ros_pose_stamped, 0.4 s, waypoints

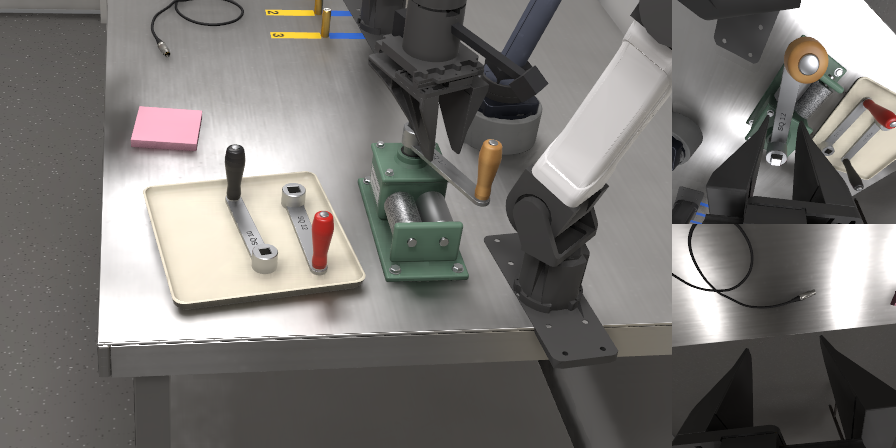R 399 -296 126, -1 5 -100, -1 100 5, 75. L 151 186 113, -1 0 -100, 96 28 -1, 32. Camera 555 1083 719, -25 -76 -59, -96 25 9
right_pose: {position: {x: 0.3990, y: -0.2956, z: 0.1262}, orientation: {x: 0.003, y: -1.000, z: -0.026, w: 0.003}}
right_gripper: {position: 0.0750}
left_pose: {position: {x: 0.1512, y: 0.1865, z: 0.1131}, orientation: {x: -0.601, y: -0.799, z: 0.004, w: 0.002}}
left_gripper: {position: 0.0318}

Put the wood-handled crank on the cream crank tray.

left_pose: {position: {x: 0.1507, y: 0.1855, z: 0.0998}, orientation: {x: -0.588, y: -0.809, z: 0.005, w: -0.005}}
